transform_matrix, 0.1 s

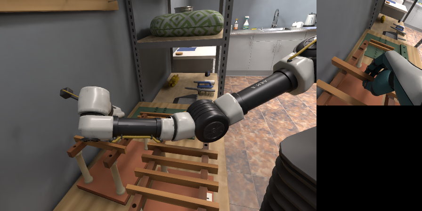R 602 -458 226, 27 -24 -93, -59 -80 3, 9, tips 14 34 124, 21 58 125, 4 57 125, -13 55 122, -27 54 110. Base. Camera 559 104 583, -25 -84 -47, -94 33 -9
matrix: 0.757 -0.595 0.270 0.602 -0.545 -0.803 -0.240 -0.458 0.360 0.035 -0.932 0.226; gripper: 0.009; thumb: 0.014 0.034 0.124; index: 0.021 0.058 0.125; middle: 0.004 0.057 0.125; ring: -0.013 0.055 0.122; little: -0.027 0.054 0.110
base: 0.000 0.000 0.000

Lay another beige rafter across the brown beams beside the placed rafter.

matrix: 0.773 -0.586 0.243 0.603 -0.542 -0.809 -0.230 -0.457 0.331 0.046 -0.943 0.225; gripper: 0.000; thumb: 0.014 0.039 0.123; index: 0.021 0.054 0.124; middle: 0.004 0.056 0.124; ring: -0.013 0.053 0.122
